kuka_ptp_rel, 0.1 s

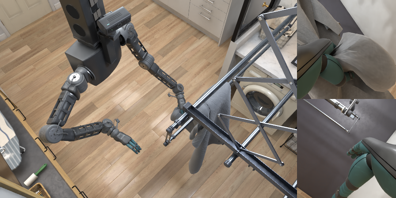R joints 90 80 -142 134 -39 -67 121, 446 -322 1278, 61 -6 -79, 79 -6 61, 96, tips 15 -12 123, 21 106 124, 4 107 126, -13 107 121. L joints 17 8 0 36 -74 50 57, 559 182 984, 41 -40 -82, -56 59 -58, 9, tips 19 -36 123, 20 -63 122, 3 -57 129, -12 -60 121. Torso joints 737. Base. Camera 870 -729 2785, -30 43 -85, 85 52 -4

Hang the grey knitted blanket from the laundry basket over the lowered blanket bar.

R: PTP_REL {A1 -0.82, A2 -0.60, A3 0.39, A4 -0.49, A5 -0.24, A6 -0.35, A7 0.53}
L: PTP_REL {A1 0.83, A2 -0.08, A3 0.07, A4 -1.77, A5 0.61, A6 0.29, A7 -1.22}
L: GRIP(0.0)
SET_torso({t1 -9.6})
